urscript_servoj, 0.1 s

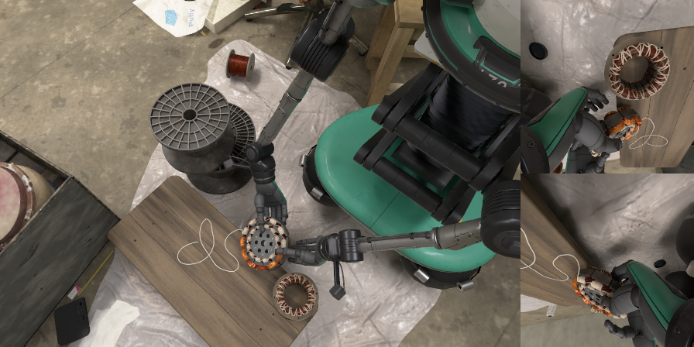R joints 24 14 -7 33 108 -46 71, 408 -216 177, 79 60 -15, -34 21 -92, 12, tips 15 40 121, 20 68 124, 4 65 124, -12 63 122, -27 69 109. L joints 44 -7 -72 30 36 -14 167, 419 -122 183, 47 -78 -40, 29 -29 91, 74, tips 15 -3 124, 21 -93 125, 4 -90 125, -13 -91 122, -28 -92 108. Torso joints 22. Camera 630 -3 1181, -31 -30 -90, -67 74 -2
servoj([0.4257, 0.2459, -0.1193, 0.5702, 1.8791, -0.7943, 1.2318]) # right
rq_move(224) # right
set_thumb([0.015, 0.040, 0.121]) # right
set_index([0.020, 0.068, 0.124]) # right
set_middle([0.004, 0.065, 0.124]) # right
set_ring([-0.012, 0.063, 0.122]) # right
set_little([-0.027, 0.069, 0.109]) # right
servoj([0.7712, -0.1202, -1.2595, 0.5233, 0.6226, -0.2482, 2.9172]) # left
rq_move(59) # left
set_thumb([0.015, -0.003, 0.124]) # left
set_index([0.021, -0.093, 0.125]) # left
set_middle([0.004, -0.090, 0.125]) # left
set_ring([-0.013, -0.091, 0.122]) # left
set_little([-0.028, -0.092, 0.108]) # left
set_torso([0.022])

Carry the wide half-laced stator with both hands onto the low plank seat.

servoj([0.4196, 0.2488, -0.1203, 0.5786, 1.8812, -0.8012, 1.2449]) # right
rq_move(255) # right
set_thumb([0.019, 0.063, 0.110]) # right
set_index([0.021, 0.052, 0.120]) # right
set_middle([0.005, 0.055, 0.121]) # right
set_ring([-0.012, 0.059, 0.121]) # right
set_little([-0.027, 0.065, 0.109]) # right
servoj([0.7297, -0.0507, -1.2201, 0.6547, 0.5092, -0.2975, 2.9883]) # left
rq_move(63) # left
set_index([0.021, -0.090, 0.125]) # left
set_ring([-0.012, -0.091, 0.122]) # left
set_little([-0.027, -0.093, 0.108]) # left
